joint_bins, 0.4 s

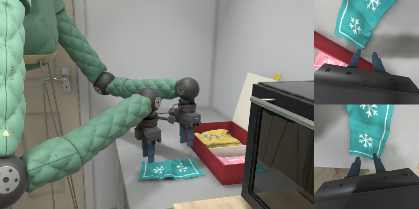R joints -7 30 -27 124 24 -98 29, 455 -195 67, 3 5 -100, 16 -99 -5, 36. L joints 32 11 -61 93 36 -96 -103, 626 -136 80, -2 -7 -100, -25 97 -7, 34. Torso joints 938. Base. Camera 199 -1071 506, 30 92 -26, 95 -31 1

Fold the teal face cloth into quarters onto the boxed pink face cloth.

129 105 127 119 106 116 166 64 135 125 115 115 128 133 93 57 128 128 128 128
